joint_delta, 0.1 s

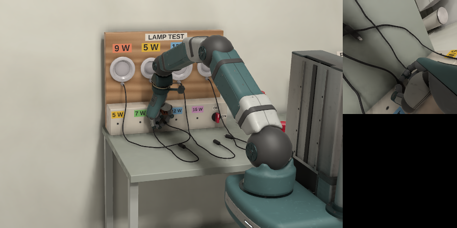R joints 81 48 66 53 -93, 128 -656 816, -56 -31 -77, 81 1 -59, 0, tips 19 36 105, 19 58 107, 6 45 63. Torso joints 472. Base. Camera 704 1172 1444, -30 -91 -29, -95 30 2

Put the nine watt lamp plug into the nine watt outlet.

R499493512494500499t501520487i505480486m500500500 B500500500
